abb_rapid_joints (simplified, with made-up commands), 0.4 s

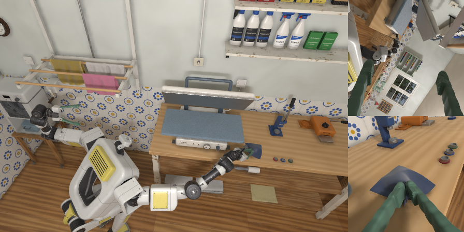R joints 137 36 -46 43 -41 -30 -114, 1059 -537 884, 92 -11 -37, -12 -99 1, 2. L joints 136 134 22 112 -27 77 -75, 118 278 1184, 79 -59 -15, 32 19 93, 124. Torso joints 17. Camera -33 -965 2213, 45 57 -69, 79 -61 1
T_ROB_R: MoveAbsJ [137.0,36.2,-46.4,42.9,-41.3,-29.5,-114.5], v10, fine, tool0;
T_ROB_R: g_MoveTo 1.7;
T_ROB_L: MoveAbsJ [135.6,133.8,22.0,112.0,-27.3,76.6,-74.6], v10, fine, tool0;
T_ROB_L: g_MoveTo 124.0;
Set_torso [17.4];

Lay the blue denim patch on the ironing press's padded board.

T_ROB_R: MoveAbsJ [134.3,43.7,-42.8,58.0,-47.5,-33.3,-107.0], v200, fine, tool0;
T_ROB_R: g_MoveTo 0.0;
